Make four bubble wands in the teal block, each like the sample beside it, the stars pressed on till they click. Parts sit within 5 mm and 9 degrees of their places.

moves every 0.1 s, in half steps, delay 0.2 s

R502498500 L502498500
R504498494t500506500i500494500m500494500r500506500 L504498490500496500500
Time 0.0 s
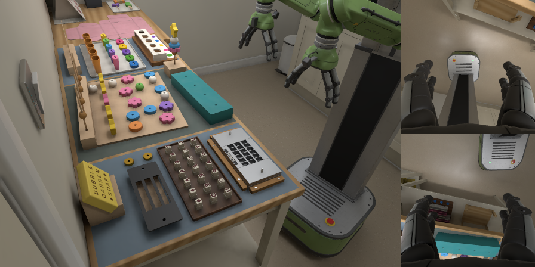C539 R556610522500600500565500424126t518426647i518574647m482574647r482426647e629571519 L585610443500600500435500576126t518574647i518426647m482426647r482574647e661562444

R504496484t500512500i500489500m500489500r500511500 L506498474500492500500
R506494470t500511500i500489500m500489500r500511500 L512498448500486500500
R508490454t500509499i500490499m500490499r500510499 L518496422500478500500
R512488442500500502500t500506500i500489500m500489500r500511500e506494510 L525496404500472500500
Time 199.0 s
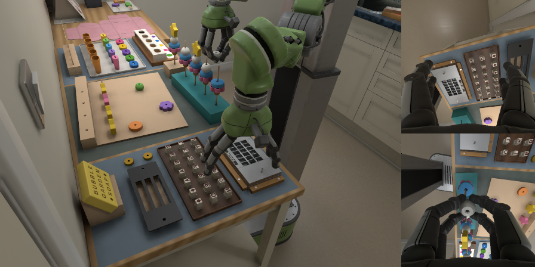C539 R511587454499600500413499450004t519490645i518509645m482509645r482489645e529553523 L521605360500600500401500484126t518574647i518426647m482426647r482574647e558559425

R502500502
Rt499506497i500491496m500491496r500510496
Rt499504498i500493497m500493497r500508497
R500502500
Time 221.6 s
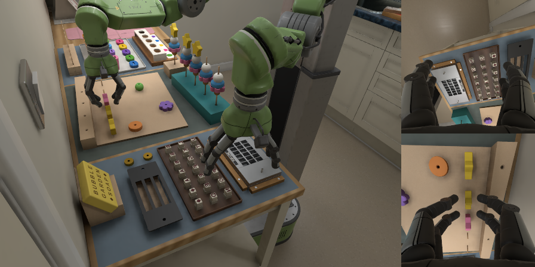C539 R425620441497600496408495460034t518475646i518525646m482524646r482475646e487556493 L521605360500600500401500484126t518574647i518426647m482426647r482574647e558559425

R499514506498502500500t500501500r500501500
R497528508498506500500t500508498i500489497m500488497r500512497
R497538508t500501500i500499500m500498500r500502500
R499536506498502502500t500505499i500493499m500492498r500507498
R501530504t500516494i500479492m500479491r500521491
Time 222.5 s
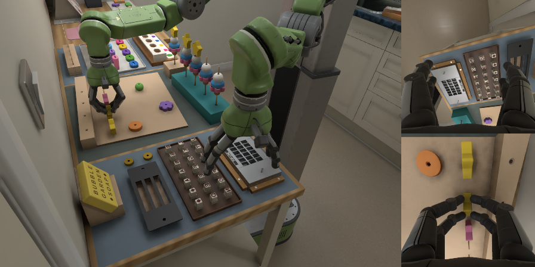C539 R424629442496600494407494463009t518486643i518511643m482512643r482487643e487559493 L521605360500600500401500484126t518574647i518426647m482426647r482574647e558559425

Rt500499500i500502500m500503500r500498500
Rm500499499r500501499
Ri500499499
R502498502t500503500i500496500m500496500r500504500
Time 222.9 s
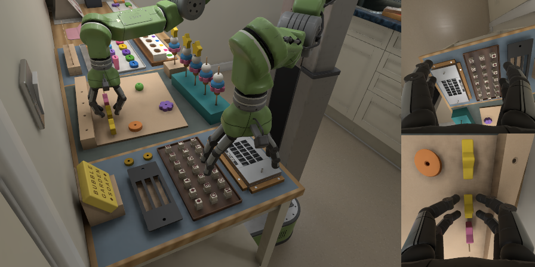C539 R424630442496600494407495463028t518478647i518522647m482524648r482477647e487559493 L521605360500600500401500484126t518574647i518426647m482426647r482574647e558559425

R502500500t500505500i500495500m500495500r500505500
R500502500t500505500i500495500m500495500r500505500
Rt500505500i500494500m500494500r500505500
R500500502t500505500i500494500m500495500r500505500
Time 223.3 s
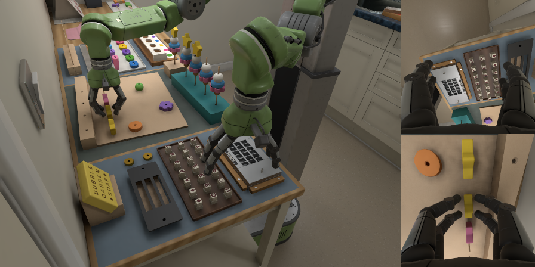C539 R424630441496600494407494463022t518481647i518519647m482520647r482481647e487559493 L521605360500600500401500484126t518574647i518426647m482426647r482574647e558559425

Rt500505500i500494500m500494500r500505500
Rt500501499i500498499m500498499r500502499
Rt500513494i500481491m500481492r500519492
R502496502t500525486i500465478m500466479r500534479
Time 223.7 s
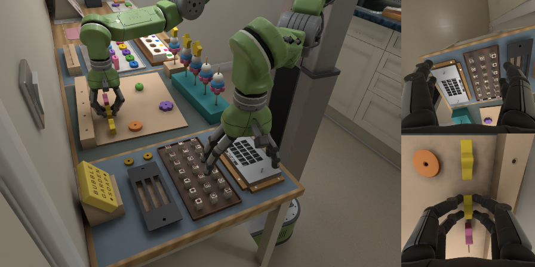C539 R424631441496600494407494463013t518485647i518514648m482515647r482485647e486559493 L521605360500600500401500484126t518574647i518426647m482426647r482574647e558559425

R500478502t500532480i500456468m500457469r500543469
R502458502t500531481i500457470
R507446505r500542471
R515446508m500458471
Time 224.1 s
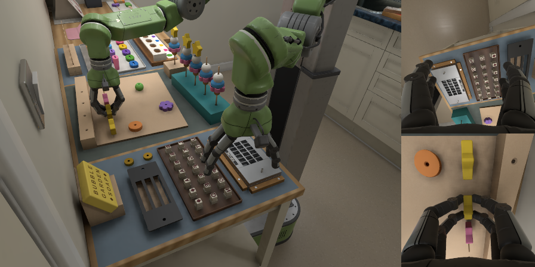C539 R424629441496600494407494463009t518487646i518513646m482512646r482487646e487559493 L521605360500600500401500484126t518574647i518426647m482426647r482574647e558559425

R534452513500498498500
R554458520
R575458527500496498500
R588452533
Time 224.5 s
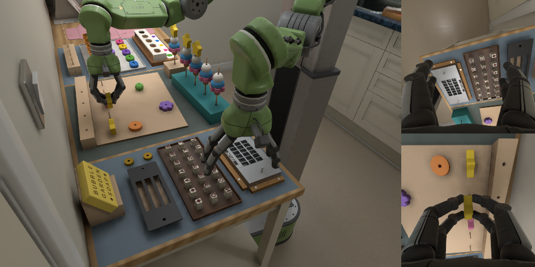C539 R427618443496600494408494462009t518488646i518513646m482512646r482487646e490559495 L521605360500600500401500484126t518574647i518426647m482426647r482574647e558559425

R594448536502496498500
R596448537502494498500
R594450534e559492539
R594450534501496496500e559484541 Le498504498
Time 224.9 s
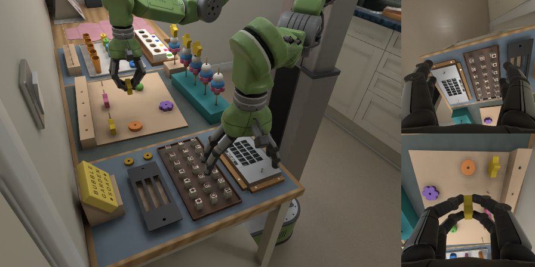C539 R444608449496600494409494460009t518488646i518513646m482512646r482487646e503564503 L521605360500600500401500484126t518574647i518426647m482426647r482574647e558559425

R594450534501496496500
R596452537503494496500
R594448534502494498500
R596450537502496498500e553462552
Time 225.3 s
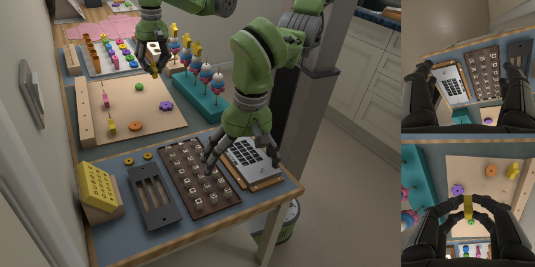C539 R464598456497600493410495457009t518488646i518513646m482512646r482487646e516562513 L521605360500600500401500484126t518574647i518426647m482426647r482574647e558559425

R598458537503496496500e552462556
R600468537503496496500e548470560
R592482534503496496500e540482559
R580492530503496496500
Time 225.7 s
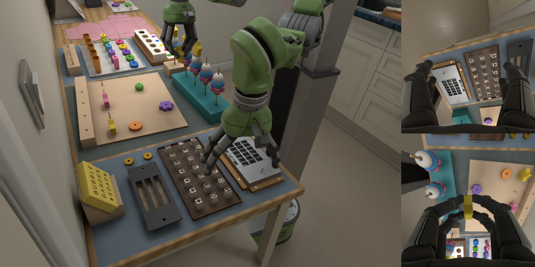C539 R484587463498600494411495454009t518488646i518513646m482512646r482487646e527556524 L521605360500600500401500484126t518574647i518426647m482426647r482574647e558559425

R559500523
R536502516
R517502509500498498500
hold
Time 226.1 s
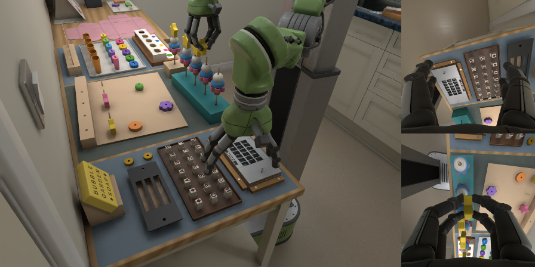C539 R501584469499600494413496452009t518488646i518513646m482512646r482487646e534553535 L521605360500600500401500484126t518574647i518426647m482426647r482574647e558559425

hold
hold
R504506499504500501500
R507512497506500501500
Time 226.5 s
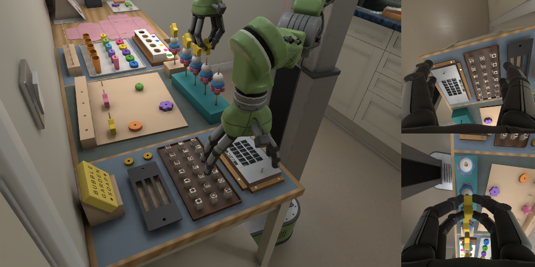C539 R503585470500600495413497451009t518488646i518513646m482512646r482487646e534554536 L521605360500600500401500484126t518574647i518426647m482426647r482574647e558559425

R507514497506500501500
R507512497506500503500
R504510499
R504508501
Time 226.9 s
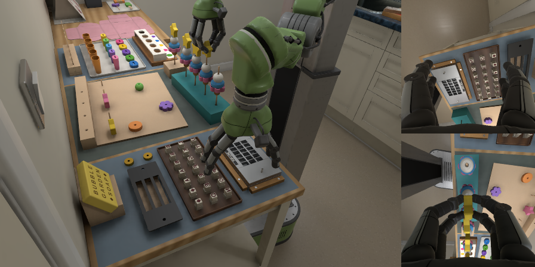C539 R504587469499600498413498451009t518488646i518513646m482512646r482487646e534554535 L521605360500600500401500484126t518574647i518426647m482426647r482574647e558559425

R502510502
R502510502
R502512502
R502512502
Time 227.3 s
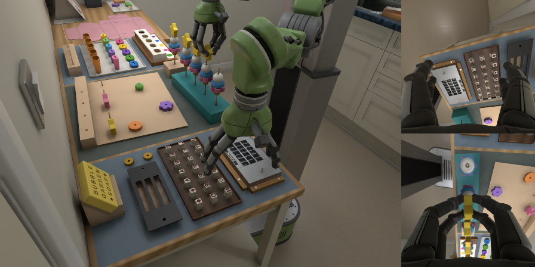C539 R504589469498600500413498451009t518488646i518513646m482512646r482487646e533555535 L521605360500600500401500484126t518574647i518426647m482426647r482574647e558559425

R505514505498500502500
R509516509495500505500
R509518509
R507518507
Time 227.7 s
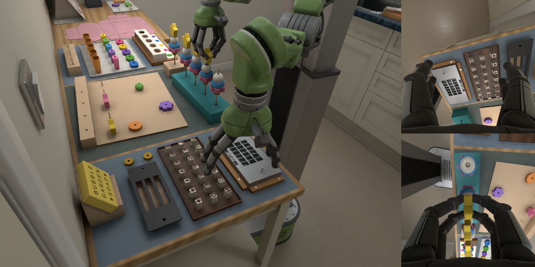C539 R504592469498600499413498451009t518488646i518513646m482512646r482487646e534558536 L521605360500600500401500484126t518574647i518426647m482426647r482574647e558559425

R503516505500502502500
R501516504502502500500
R501516504
hold
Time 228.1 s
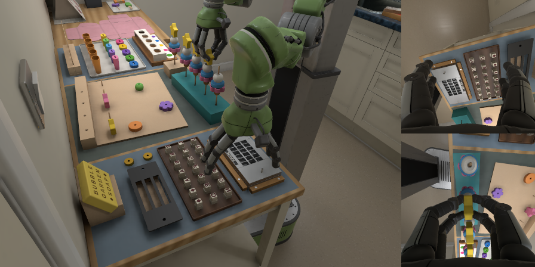C539 R505593470495600496413493451009t518488645i518513646m482513646r482488645e534561538 L521605360500600500401500484126t518574647i518426647m482426647r482574647e558559425

R501516506
R503516509
R505516509
R505516509
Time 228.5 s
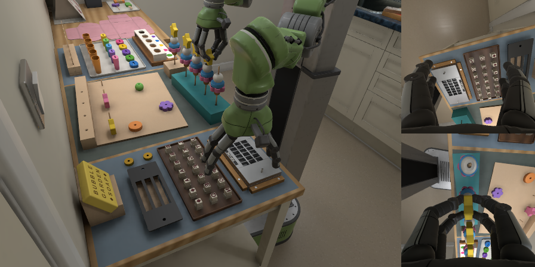C539 R505593469495600496413493451009t518488645i518513646m482513646r482488645e534561538 L521605360500600500401500484126t518574647i518426647m482426647r482574647e558559425

hold
hold
hold
R501508504t500516492i500475488m500476488r500523488
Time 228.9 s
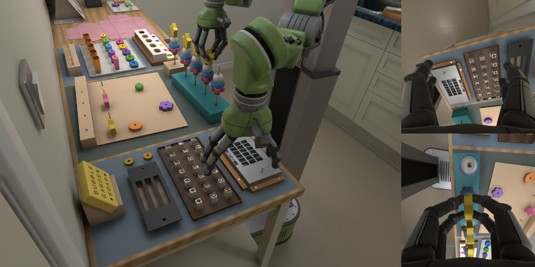C539 R506593470494600496413493451009t518488645i518513646m482513646r482488645e534561538 L521605360500600500401500484126t518574647i518426647m482426647r482574647e558559425

R500500500t500499500i500499500m500499500r500501500
R498498500i500501500m500501500r500499500
Rt500499500i500501500m500501500r500499500
R502498502t500499500i500501500m500501500r500499500
R502494500t500498500i500502500m500502500r500499500
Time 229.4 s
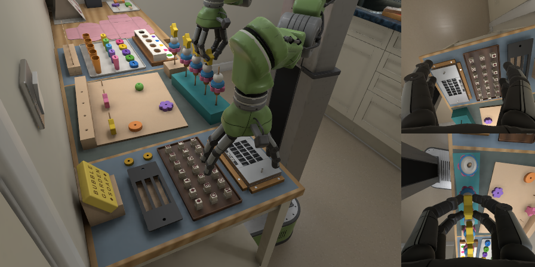C539 R505593469495600497413494451013t518486646i518515646m482515646r482486646e534561537 L521605360500600500401500484126t518574647i518426647m482426647r482574647e558559425

R502478500498500502500t500491500i500510500m500510500r500491500
R502458502493500503500t500491501m500509500r500491500
R500444502491500505500i500507500
R496442501491500505500
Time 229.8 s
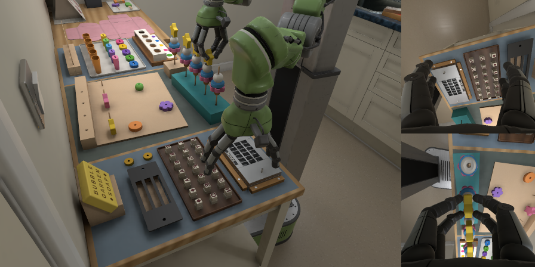C539 R505591469495600497413494451020t518482646i518518646m482518647r482483646e534559537 L521605360500600500401500484126t518574647i518426647m482426647r482574647e558559425

R485456494493500503500
R472478484
R452500469502500498500
R434516456504500499500
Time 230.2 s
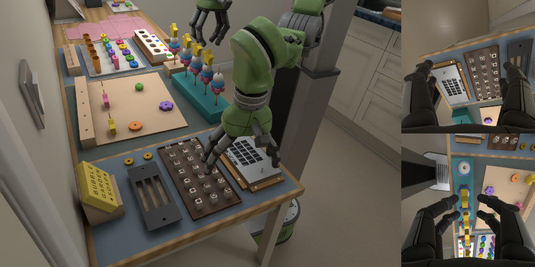C539 R504580469492599491413488452033t518475647i518525646m482525647r482476646e534554537 L521605360500600500401500484126t518574647i518426647m482426647r482574647e558559425

R421530450e464512428
R417544447502500500500e459516437
R417550449e457520437 Le500500500
R419550449
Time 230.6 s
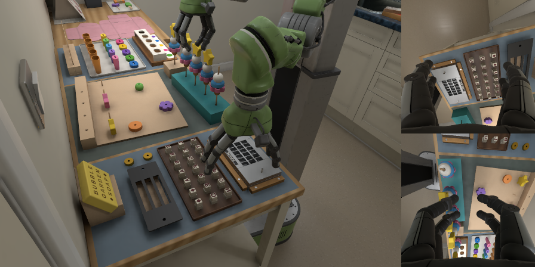C539 R491583460493600493413491452034t518475647i518525646m482525647r482475646e529554525 L521605360500600500401500484126t518574647i518426647m482426647r482574647e558559425

R421550450498502500500
R419550449
R419552449
R419552447500500502500
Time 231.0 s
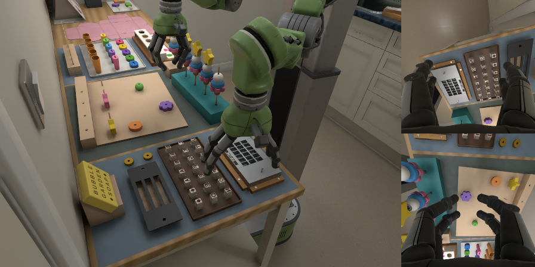C539 R473594449495600495413493452034t518475647i518525646m482525647r482475646e518558511 L521605360500600500401500484126t518574647i518426647m482426647r482574647e558559425

R419550447
R419550449
R421552450498502502500
R423550450
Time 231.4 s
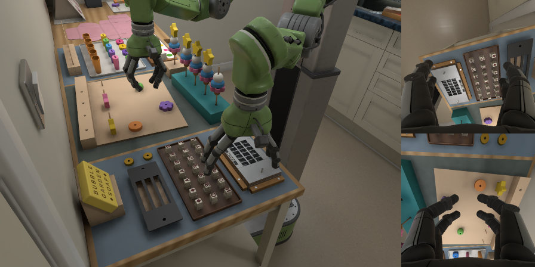C539 R456605437495600496412494452034t518475647i518525646m482525647r482475646e506560498 L521605360500600500401500484126t518574647i518426647m482426647r482574647e558559425

R428544455498500502500
R437538462498500500500
R455528473
R474516484
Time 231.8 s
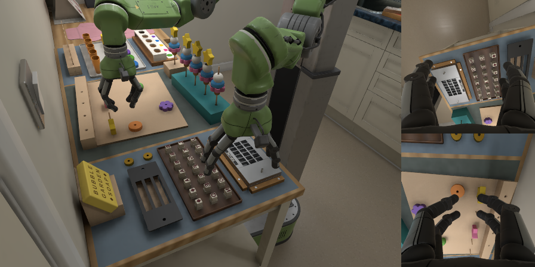C539 R439615427496600496412494453034t518475647i518525646m482525647r482475646e493555487 L521605360500600500401500484126t518574647i518426647m482426647r482574647e558559425

hold
R500500500
hold
hold
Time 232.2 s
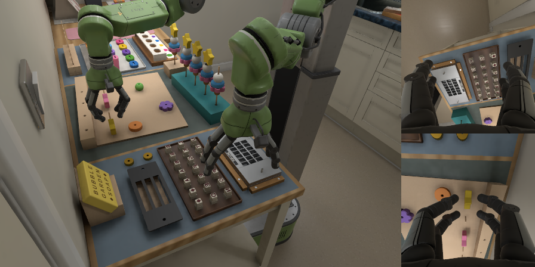C539 R432620422496600496412495453034t518475647i518525646m482525647r482475646e487550482 L521605360500600500401500484126t518574647i518426647m482426647r482574647e558559425

hold
hold
R499514506t500502499i500498499m500497499r500502499e498494502
R497528508498500502500t500508498i500489497m500489497r500511497
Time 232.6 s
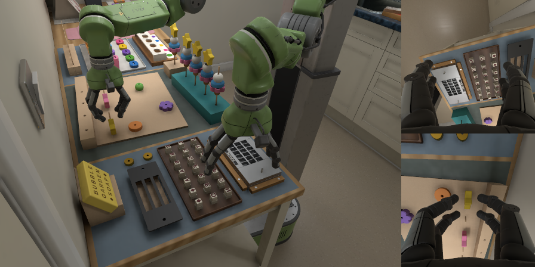C539 R432620422496600496412494453034t518475647i518525646m482525647r482475646e487551482 L521605360500600500401500484126t518574647i518426647m482426647r482574647e558559425

R499536508t500502500i500498500m500497500r500502500
R501538506t500507498i500489497m500490497r500510497
R501532504t500497501i500503502m500504502r500496502
R501522504
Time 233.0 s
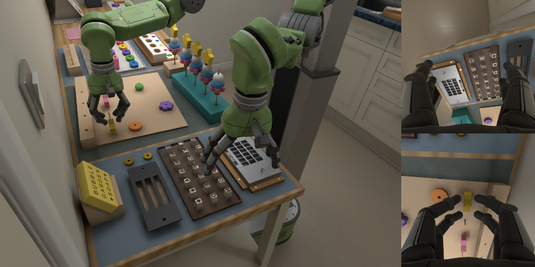C539 R432625423495600495412493453023t518480646i518519645m482519645r482481645e487551482 L521605360500600500401500484126t518574647i518426647m482426647r482574647e558559425

R502510502i500506502m500506502
hold
hold
R501498504
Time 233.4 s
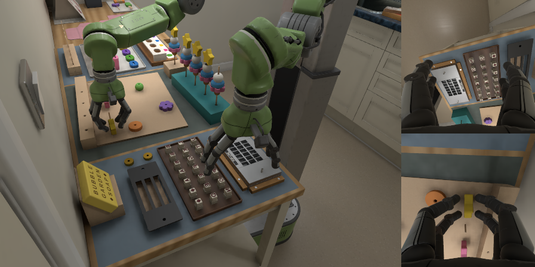C539 R431630423495600495412493453027t518478646i518521647m482521647r482478647e486551482 L521605360500600500401500484126t518574647i518426647m482426647r482574647e558559425

hold
hold
hold
hold
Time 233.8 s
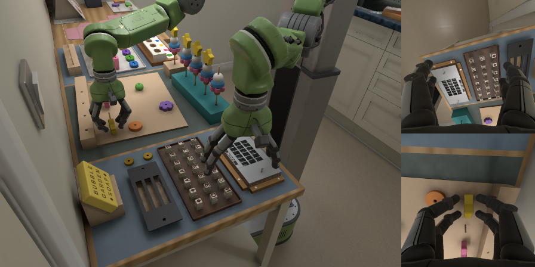C539 R431630423495600495412493453029t518478646i518522647m482522647r482478647e487551482 L521605360500600500401500484126t518574647i518426647m482426647r482574647e558559425

hold
hold
hold
hold
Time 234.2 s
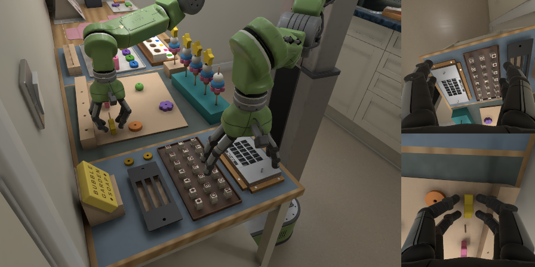C539 R431630423495600495412493453029t518478646i518522647m482522647r482478647e487551482 L521605360500600500401500484126t518574647i518426647m482426647r482574647e558559425

Rt500505500i500495500m500495500r500506500
R502500502
Rt500505500i500495500m500495500r500506500
Rt500505500i500495500m500494500r500506500
Rt500505500i500495500m500495500r500506500
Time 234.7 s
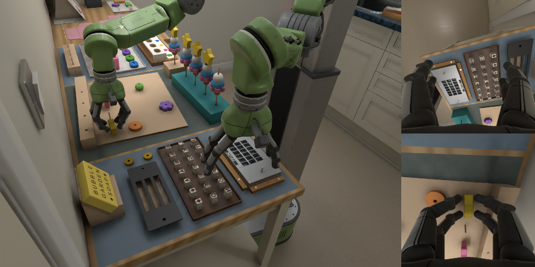C539 R431631423495600495412493453020t518482646i518519647m482518647r482483647e486551482 L521605360500600500401500484126t518574647i518426647m482426647r482574647e558559425

R501498504t500505500i500495500m500494500r500506500
Rt500505498i500492497m500491496r500509496
R501496504t500517492i500474487m500473486r500526486
R502478502t500527483i500460474m500460473r500540472
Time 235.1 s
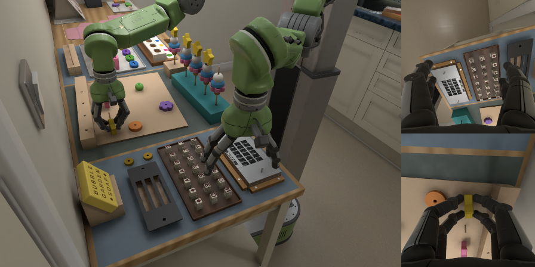C539 R431630423495600495412493453013t518486647i518515647m482515648r482486648e487551482 L521605360500600500401500484126t518574647i518426647m482426647r482574647e558559425

R504456503t500530481i500457470m500457469r500544468
R507446505r500543469
R517446509
R536452516
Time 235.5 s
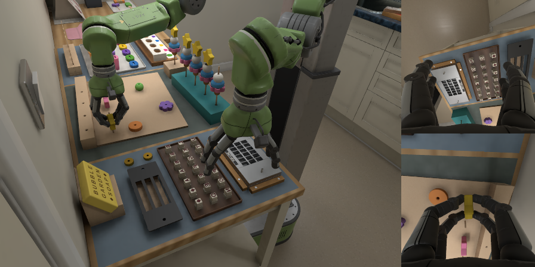C539 R432625423495600494412493453009t518488645i518513646m482513646r482488646e487552483 L521605360500600500401500484126t518574647i518426647m482426647r482574647e558559425

R557458523
R576458530502500498500
R590452536
R596450537
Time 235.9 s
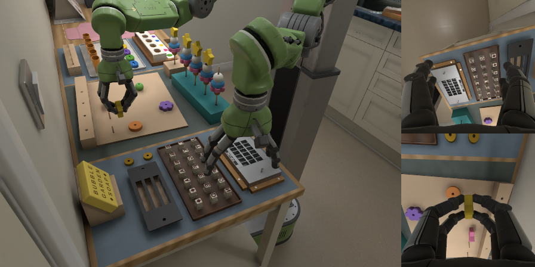C539 R440615427495600494412493453009t518488645i518513646m482513646r482488646e494556487 L521605360500600500401500484126t518574647i518426647m482426647r482574647e558559425

R598448537503498496500
R596448537
R596450537
R596450537
